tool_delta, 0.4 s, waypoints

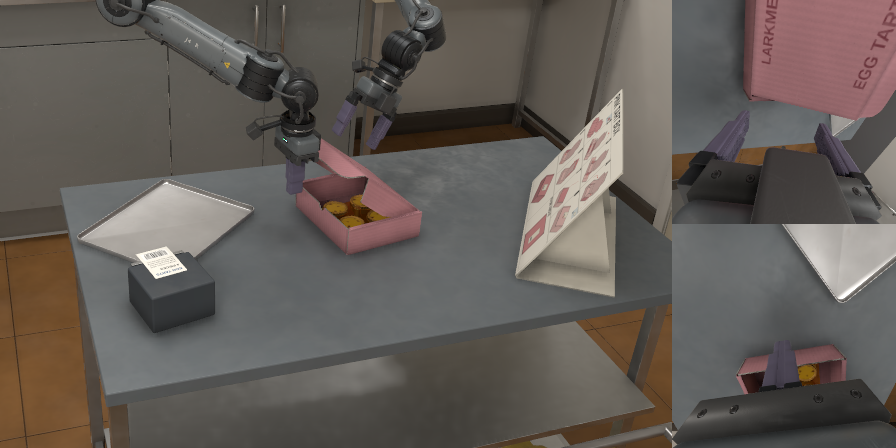R -26 889 1633, 0 100 0, -51 0 86, 0. L 99 868 1842, -41 88 -24, -76 -48 -45, 94. Base. Camera 1006, 3 51 86, 100 -6 0

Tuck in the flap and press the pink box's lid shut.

R500499500500500500504 L568502504500500500500 B500500500
